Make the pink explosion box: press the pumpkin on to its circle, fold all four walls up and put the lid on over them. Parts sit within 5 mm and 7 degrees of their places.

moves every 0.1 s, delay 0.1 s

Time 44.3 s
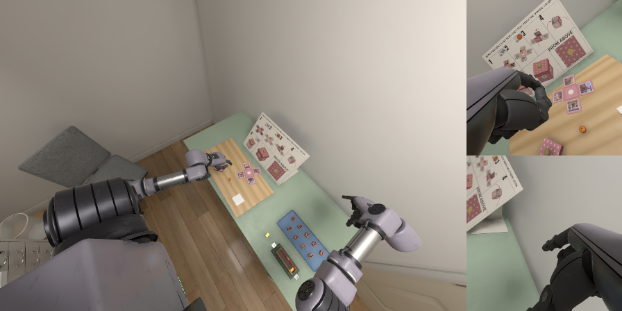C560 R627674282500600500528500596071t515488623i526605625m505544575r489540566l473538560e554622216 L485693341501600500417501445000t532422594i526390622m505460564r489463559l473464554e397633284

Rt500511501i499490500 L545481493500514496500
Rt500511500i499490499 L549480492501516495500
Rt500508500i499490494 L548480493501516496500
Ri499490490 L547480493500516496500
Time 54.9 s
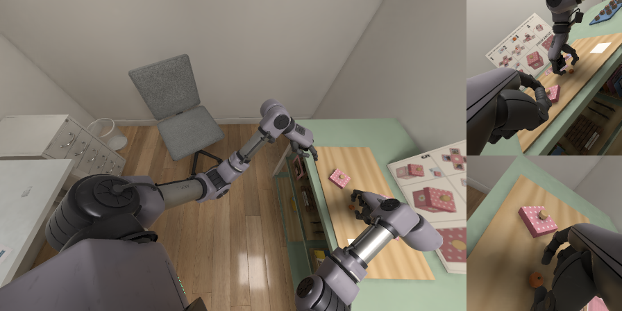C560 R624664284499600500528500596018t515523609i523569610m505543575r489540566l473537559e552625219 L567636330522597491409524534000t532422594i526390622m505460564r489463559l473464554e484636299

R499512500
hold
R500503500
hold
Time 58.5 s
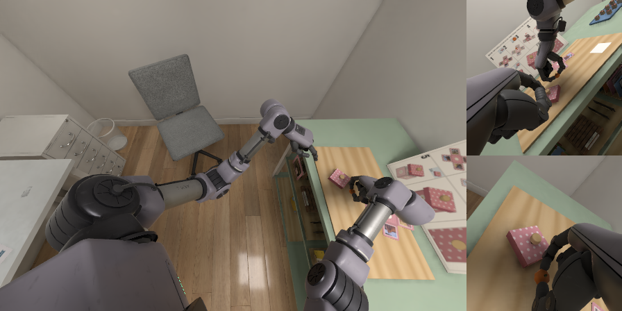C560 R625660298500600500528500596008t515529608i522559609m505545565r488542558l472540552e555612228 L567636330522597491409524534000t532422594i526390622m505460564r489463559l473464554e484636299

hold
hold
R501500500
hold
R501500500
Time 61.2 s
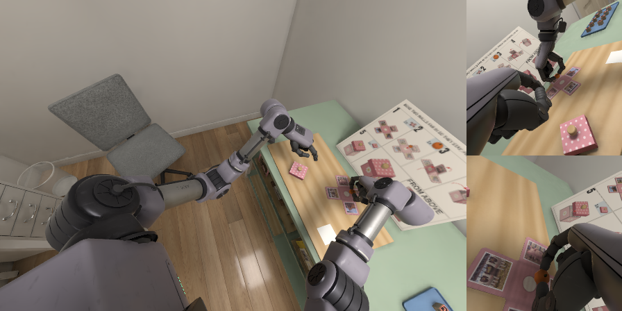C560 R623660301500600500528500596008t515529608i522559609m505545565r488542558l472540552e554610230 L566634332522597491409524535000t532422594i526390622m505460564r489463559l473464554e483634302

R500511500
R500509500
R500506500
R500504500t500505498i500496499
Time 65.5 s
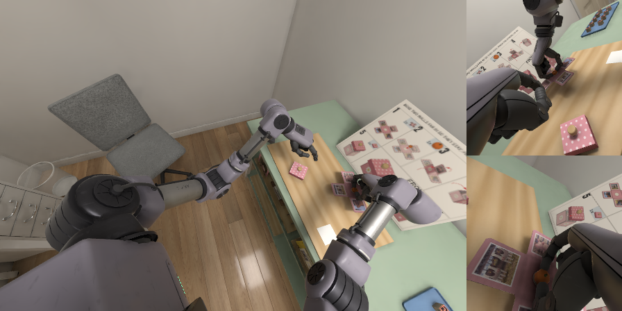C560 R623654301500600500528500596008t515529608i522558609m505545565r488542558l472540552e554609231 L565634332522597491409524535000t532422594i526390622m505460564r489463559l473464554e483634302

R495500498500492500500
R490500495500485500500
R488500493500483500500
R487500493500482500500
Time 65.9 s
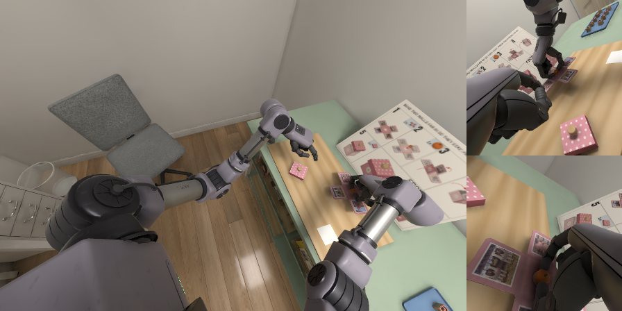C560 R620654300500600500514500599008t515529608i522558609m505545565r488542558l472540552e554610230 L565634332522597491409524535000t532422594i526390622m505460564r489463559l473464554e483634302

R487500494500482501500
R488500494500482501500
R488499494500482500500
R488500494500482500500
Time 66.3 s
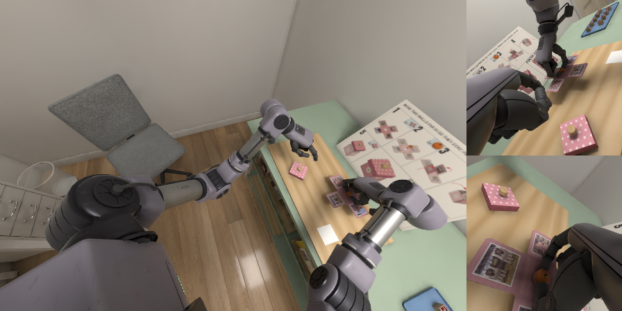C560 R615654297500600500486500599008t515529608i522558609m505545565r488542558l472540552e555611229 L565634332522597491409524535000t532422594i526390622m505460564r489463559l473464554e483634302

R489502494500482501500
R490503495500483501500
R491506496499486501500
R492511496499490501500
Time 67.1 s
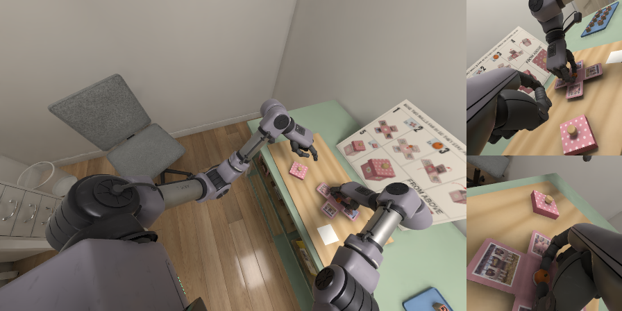C560 R608664294500600500455500589008t515529608i522558609m505545565r488542558l472540552e557609228 L565634332522597491409524535000t532422594i526390622m505460564r489463559l473464554e483634302

R500505500
hold
R500500500
Rt500504499i500496498
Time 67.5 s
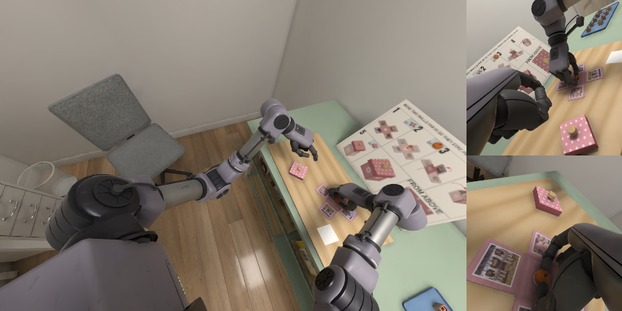C560 R608666294500600500455500589008t515529608i522558609m505545565r488542558l472540552e557609228 L565634332522597491409524535000t532422594i526390622m505460564r489463559l473464554e483634302

Rt500503499i500497499 L501500500
Rt500501500i500499500 L503504497499501500500
Rt501500500i500501500 L507507493499502501500
R500499500t501499500 L510511491499503501500
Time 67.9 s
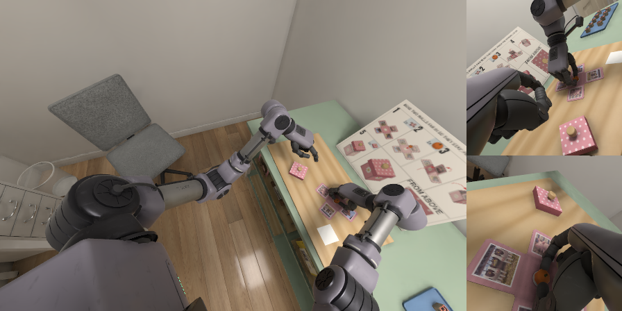C560 R608666294500600500455500589008t515528608i522559610m505545565r488542558l472540552e557609228 L566635331522597490410524535000t532422594i526390622m505460564r489463559l473464554e483634301

R501497500t500499500i500501500 L512512489498503501500
R501489500t500498500i500501500 L512513489498503502500
R501481500500501500500t500496500i500503500 L513513489498503502500
R503484502500505500500t500494500i501508500m500499503r500499502l500499502 L513513489498503501500
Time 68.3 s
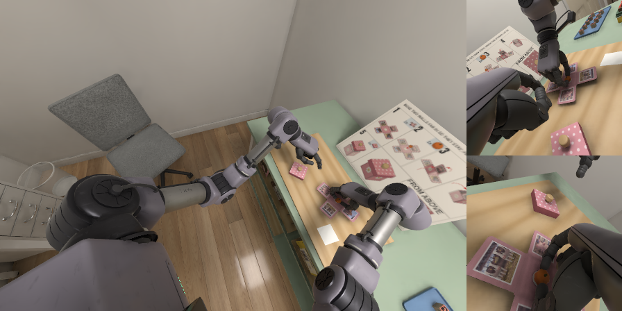C560 R609662294500600500455500589011t515527608i522561610m505545565r488542558l472540552e557609228 L572640326519597486411523539000t532422594i526390622m505460564r489463559l473464554e487634297

R505491503499510500500t500492501i501511500m500499505r500499505l500499504 L513514488498504501500
R506496504499514501500i501510500m500500506r500499506l500498505 L513513489498504501500
R507498505499517500500t500497500m500500506r500499505l500499505 L513513489498503501500
R508499505499518500500t500500499r500500504 L513513489498503501500
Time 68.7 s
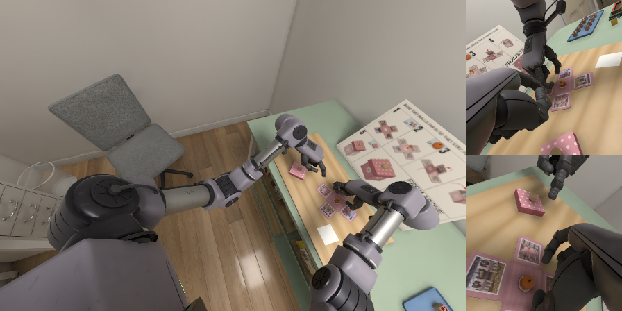C560 R611658295499600499471501596025t515518609i523572610m505544570r489540563l473538556e556610228 L577646321516597482413523543000t532422594i526390622m505460564r489463559l473464554e492632294

R508501504499518500500m500500503r500500502l500500502 L512514488498504502500
R509500504499518500500t500501500l500500501 L513514488499503501500
R509500505499518500500 L513513489499503501500
R509500506499518499500 L512513489498503501500
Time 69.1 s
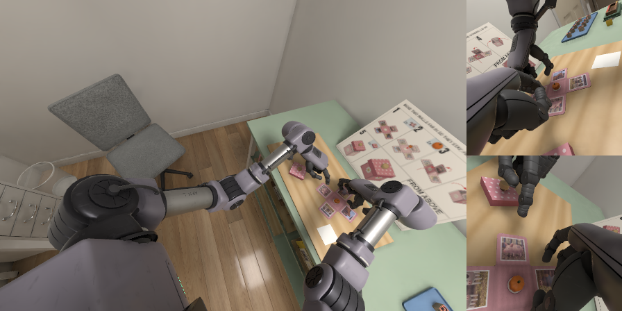C560 R615658297498600497498503600025t515519608i523573610m505544574r489540565l473538559e553613229 L583652316513597479415522547000t532422594i526390622m505460564r489463559l473464554e496630292

R509501506499518499500 L511512491498503501500
R508500505499518500500r500500501 L509510492499502501500
R509500504498518500500 L507508493
R509500505498517499500 L505507494
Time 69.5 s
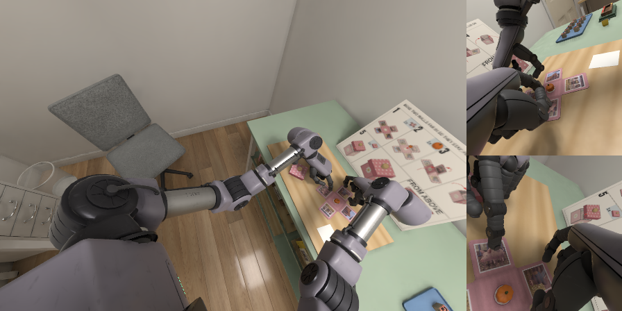C560 R618658299497600496526505596025t515519609i523573610m505544574r489540566l473538559e551613230 L587657312510597476416521550000t532422594i526390622m505460564r489463559l473464554e500627290

R508500505499518499500 L505508494
R507501505499518500500 L505508494
R507503504499517500500 L505507493
R506507503499511499500 L505507494
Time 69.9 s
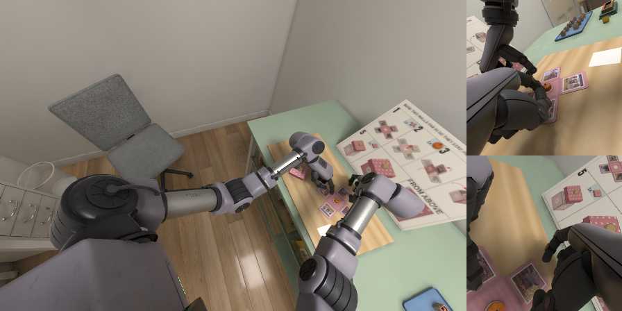C560 R622659301495600495551507586024t515519609i523573610m505544574r489540566l473538559e550611233 L589661309511597476416522550000t532422594i526390622m505460564r489463559l473464554e501626289

R504511502499506499500 L504507495
R502508501
hold
hold
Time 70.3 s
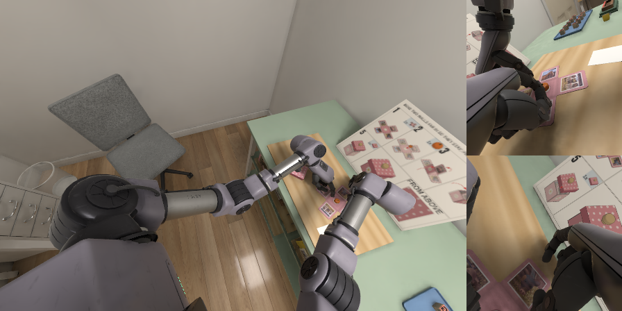C560 R623662302496600494558507581024t515519609i523573610m505544574r489540566l473538559e550608234 L591663307511597476416522550000t532422594i526390622m505460564r489463559l473464554e501626287

L500500500
R500501499 L501501500500501500500
R504505498500503500500 L506505501500503500500
R507508497500505500500 L509508503500504500500
R506508498 L507509503500503500500
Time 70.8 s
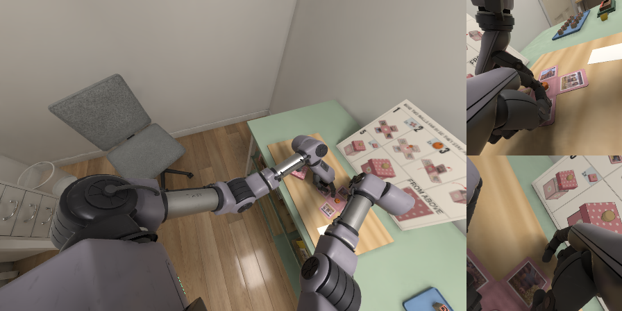C560 R625664301496600494561507579024t515519609i523573610m505544574r489540566l473538559e551608234 L592664307510597476418522552000t532422594i526390622m505460564r489463559l473464554e503624288

R501507499 L502508501
R498506499 L499507499
R498505499 L499506499
R497502498 L500505500
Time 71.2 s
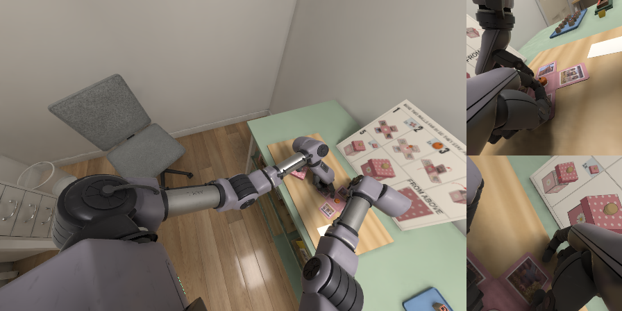C560 R625666301496600494562507578024t515519609i523573610m505544574r489540566l473538559e551608234 L593668308509596476419522554000t532422594i527389621m505460564r489463559l473464554e505622290

R495501496 L500505500500500500500
R495501496
R498500498
R499499499 Li500503501
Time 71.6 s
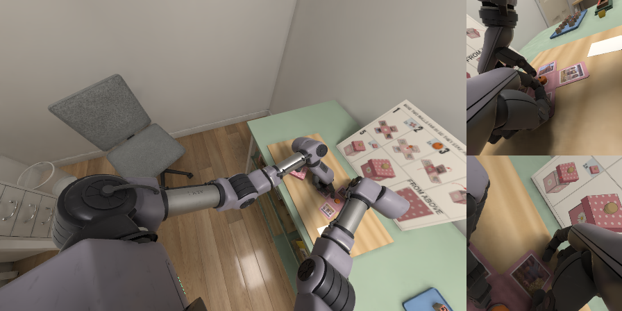C560 R624666300496600494562507578025t515519609i523575610m505544574r489540566l473538559e549611233 L594668308511596475419523554000t532422594i527388621m505460564r489463559l473464554e504622291

R499497499
R499496499 Li500503501
R499495499i500498499 Li500504501
R498494499
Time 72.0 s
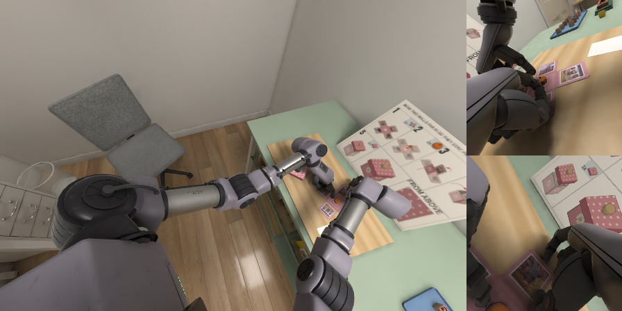C560 R624665299496600494562507578025t515519609i523575610m505544574r489540566l473538559e549612233 L594668308511596475419523554000t532422594i527389621m505460564r489463559l473464554e504622291

R498493498501500501500i500497499
R498492497501499501500 Li500504502
R497492497501498501500i500496499
R496491496501498502500 L499503500
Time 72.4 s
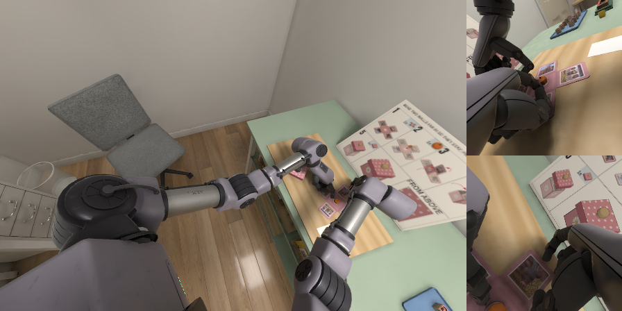C560 R623661299495600496561507579025t515519609i523575610m505544574r489540566l473538559e548613232 L594668308511596475419523554000t532422594i527389621m505460564r489463559l473464554e504622291

R495491495501499502500
R494492493501499502500 Li500505502
R493492493501498502500
R492493493501498502500
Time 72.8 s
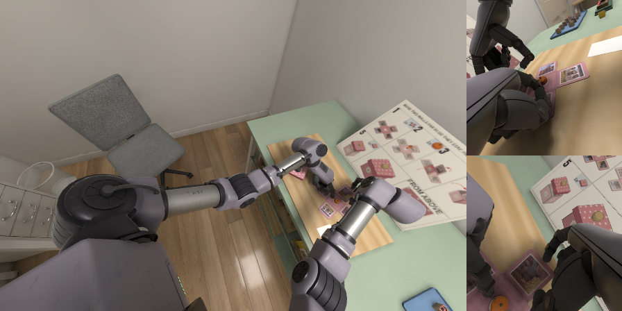C560 R621657297493600498560506580024t515519609i523573609m505544574r489540566l473538559e547615231 L594668308511596475419523554000t532422594i527389621m505460564r489463559l473464554e504621291

R491493491501498503500
R490495489502497503500
R490497488504497503500 Li499506502
R490498488504497503500
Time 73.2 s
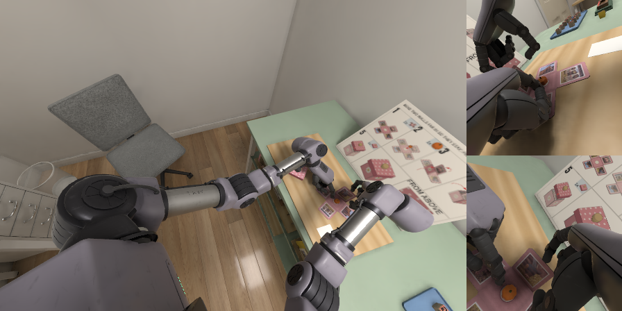C560 R617654293489599500556506583024t515519609i523572609m505544574r489540566l473538559e545620229 L594668308511596475419523554000t532422594i527389621m505460564r489463559l473464554e504621291

R490499489504496502500i500501501
R491502490504496502500
R491504489503497503500
R492505490503497503500i500501500
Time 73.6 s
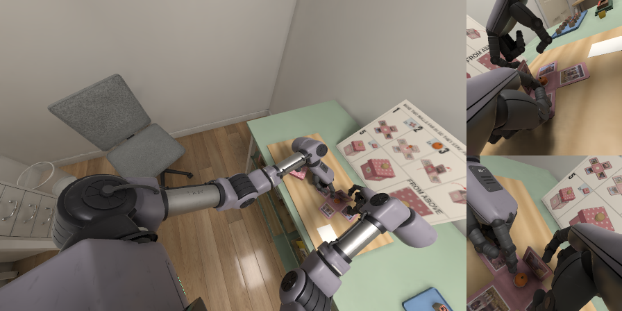C560 R612654289486599506552502586024t515519609i523573610m505544574r489540566l473538559e542626225 L594668308511596475419523554000t532422594i526390621m505460564r489463559l473464554e504621291

R492505492503497503500
R494504494503498502500
R496504495502498501500
hold
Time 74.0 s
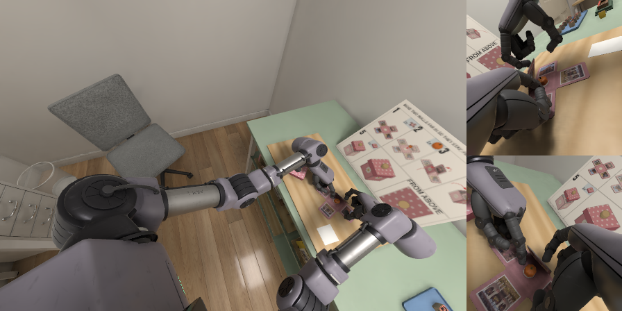C560 R609656286483598510548500588025t515519609i523574610m505544574r489540566l473538559e540630221 L594668308511596475419523554000t532422594i526390621m505460564r489463559l473464554e504621291

R499500499
R497490500500500501500
R492482500501499502500
R481489500504494504500
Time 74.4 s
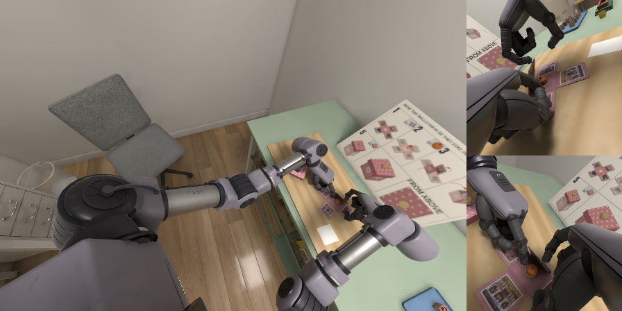C560 R608653285482598510547500588024t515519609i523574610m505544574r489540566l473538559e540630221 L594668308511596475419523554000t532422594i526390621m505460564r489463559l473464554e504621291

R469501499506490507500
R465513498507489508500
R469520498508489508500
R478523497507490507500
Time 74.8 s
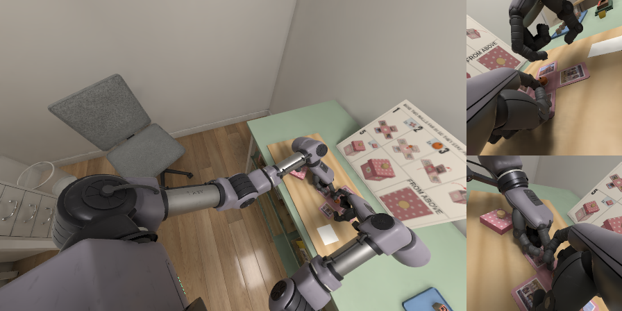C560 R595655285471594516535495594024t515519609i523574610m505544574r489540566l473538559e536634219 L594668308511596475419523554000t532422594i526390621m505460564r489463559l473464554e504621291

R486521497505492506500 Li499506502
R493513499
hold
hold
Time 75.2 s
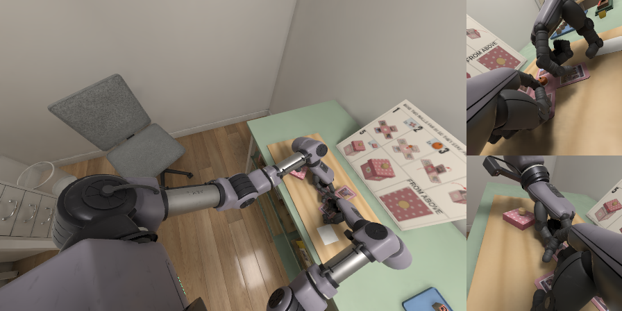C560 R589662284463591518526491596024t515519609i523574610m505544574r489540566l473538559e534638214 L594668308511596475419523554000t532422594i526390621m505460564r489463559l473464554e504621291

hold
R500504500
R500508500500500501500
R500509500
R501508500
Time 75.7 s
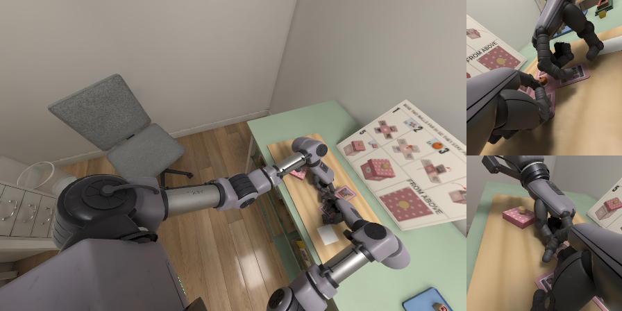C560 R590664284463591518527492596024t515519609i523574610m505544574r489540566l473538559e535638213 L594668308511596475419523554000t532422594i526390621m505460564r489463559l473464554e504621291

R500506501
R500504501
R503502502
R505501504
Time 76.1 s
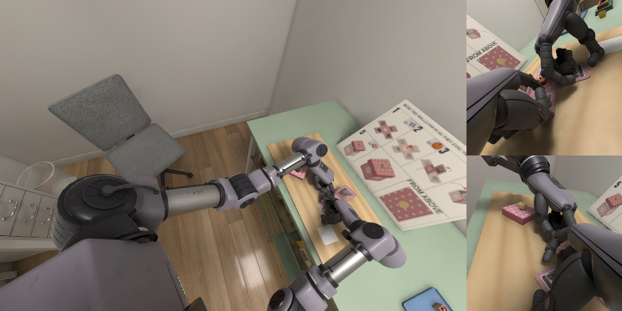C560 R590666285462591518527492596025t516519608i523574610m505544574r489540566l473538559e535638213 L594668308511596475419523554000t532422594i526390621m505460564r489463559l473464554e504621291

Rt499501500
R501500501
R500499501
R501497501t498502500
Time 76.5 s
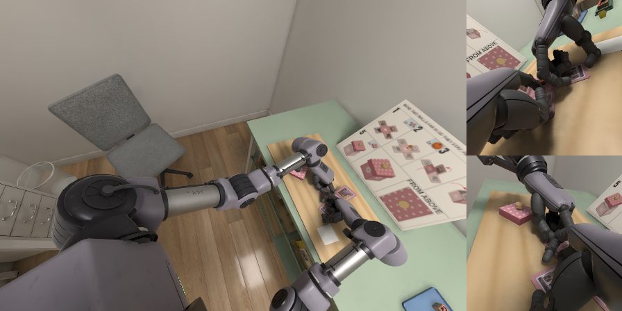C560 R591666286462591518527492596026t517518609i523574610m505544574r489540566l473538559e536637213 L594668308511596475419523554000t532422594i526390621m505460564r489463559l473464554e504621291

R501495501
R501494501t498503499 Li499506503
R501492501501500500500
R502491501503500499500t499504499
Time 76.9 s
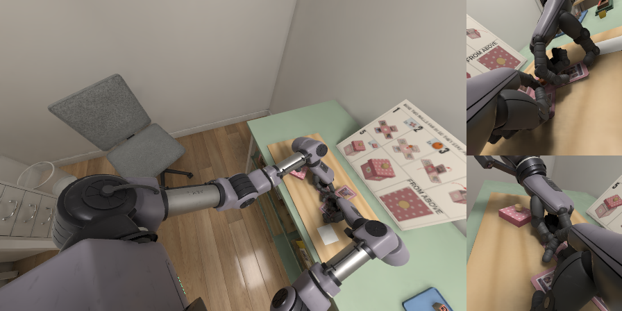C560 R591665286462591518527492596026t516517609i523574610m505544574r489540566l473538559e537637214 L594668308511596475419523554000t532422594i527389621m505460564r489463559l473464554e504621291

R504490501504500499500t499504499 Li499507502
R505490501505500499500 Li499508502
R506489502507501499500t499505499 Li499507502
R506488502507501499500 Li499506502
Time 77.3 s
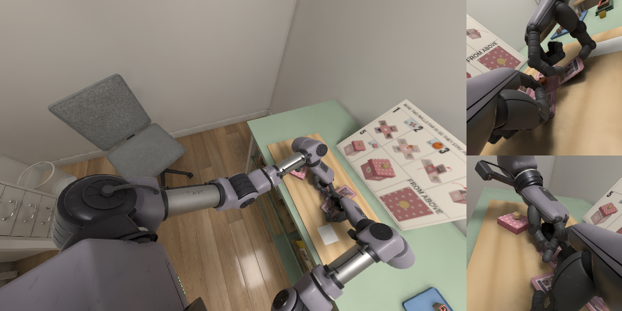C560 R593660286463590523527487595026t516518609i523574610m505544574r489540566l473538559e537637213 L594668308511596475419523554000t532422594i526390622m505460564r489463559l473464554e504621291

R507488503508501499500
R509489504508501499500t498505499
R510491504508500499500
R511492505507500499500t497503500
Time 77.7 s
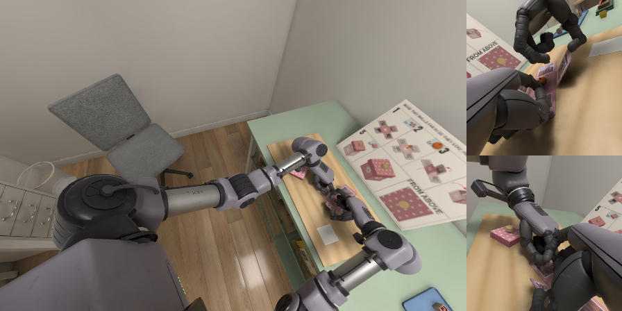C560 R596655288465588534528476593023t517520608i523574610m505544574r489540566l473538559e539637210 L594668308511596475419523553000t532422594i526390621m505460564r489463559l473464554e504621291

R511494507t497501501
R512496508502500500500t497499502 Li499506501
R513499508t497497502
R513502508t498496502
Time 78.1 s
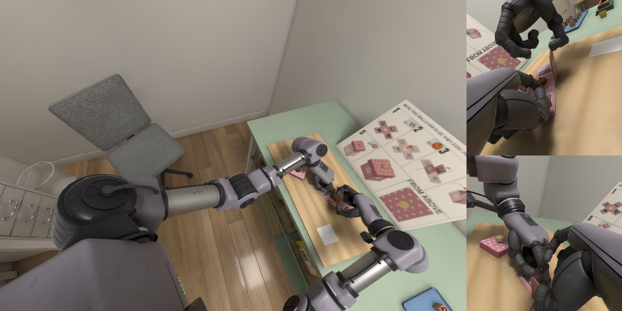C560 R601651291466585539528469591019t515525607i523574610m505544574r489540566l473538559e544635210 L594668308511596475419523554000t532422594i526390621m505460564r489463559l473464554e504622291

R511503508t500496501 Li499507502
R511503508t502497500 Li499508503
R510503507
R509503506
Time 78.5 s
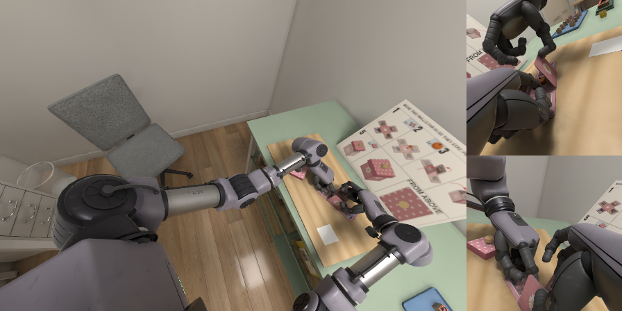C560 R606652295466585539528469591024t515520609i523574610m505544574r489540566l473538559e549630212 L594668308511596475419523554000t532422594i526390621m505460564r489463559l473464554e504621291

R507503505 Li499507502
R505503504 Li499506502
R503502502
R501499500
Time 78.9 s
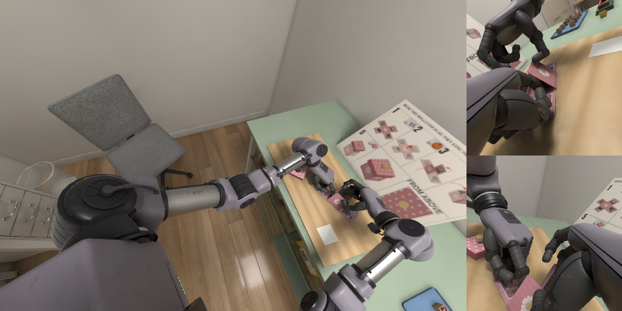C560 R609654297466585540528469591025t516519609i523574610m505544574r489540566l473538559e552627214 L594668308511596475419523554000t532422594i526391621m505460564r489463559l473464554e504621291

R500491498
R502483495499499498500
R506487490496495494500
R509496485494490490500 Li499506503
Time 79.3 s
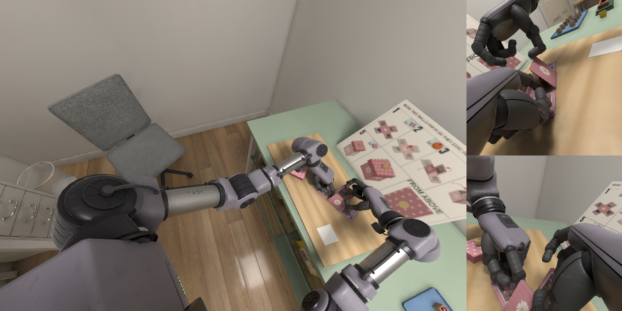C560 R610650296467586539527469591025t516519609i523574610m505544574r489540566l473538559e553626214 L594668308511596475419523554000t532422594i526390621m505460564r489463559l473464554e504621291

R511501482493488488500
R511503481493489488500
R511505481493489488500 Li500506502
R510507482493488488500
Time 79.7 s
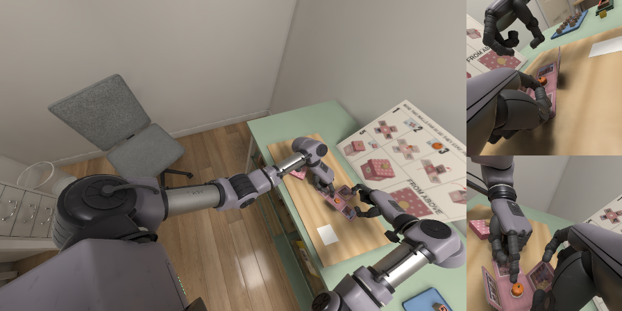C560 R615649288477594526508475597025t516519609i523574610m505544574r489540566l473538559e558622213 L594668308511596475419523554000t532422594i526390622m505460564r489463559l473464554e504622291

R508513485493489488500
R507519487494490489500 Li500505502
R504525491495491491500
R503525494495492492500 Li500505501
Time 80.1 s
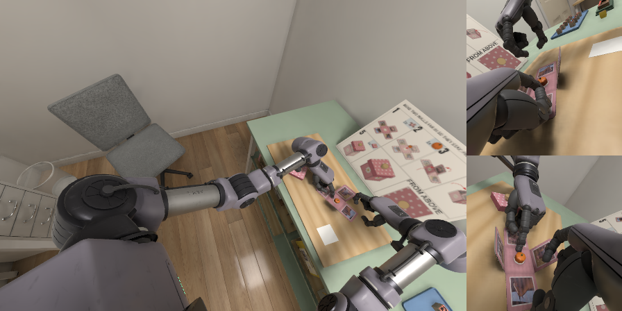C560 R620655281491599514488485598025t516519609i523574610m505544574r489540566l473538559e560620213 L594668308511596475419523554000t532422594i526390622m505460564r489463559l473464554e504622291

R501516497497496495500
R500505499499499498500 Li500505501
hold
hold
